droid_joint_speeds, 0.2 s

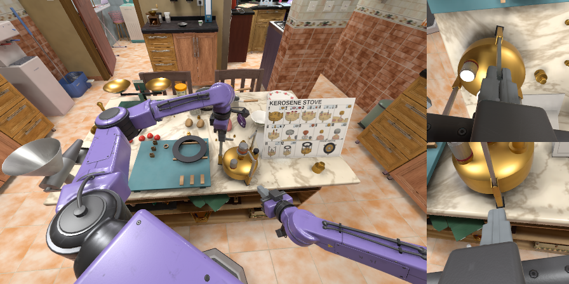R joints 91 39 54 125 -10 41 -99, 441 11 104, 53 63 -57, 77 -64 0, 0. L joints 82 54 101 98 -55 -114 -169, 527 242 206, 2 -5 -100, 94 33 0, 5. Torso joints 768. Base. Head 31 49. Camera 117 40 701, 56 34 -75, 51 -86 0

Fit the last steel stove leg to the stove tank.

[-0.01, 0.00, 0.00, -0.01, -0.01, 0.00, 0.00, 1.00, -0.16, -0.01, 0.12, -0.01, -0.09, -0.01, -0.01, 1.00, 0.003, 0.000, 0.000, 0.00, 0.00, 0.00]
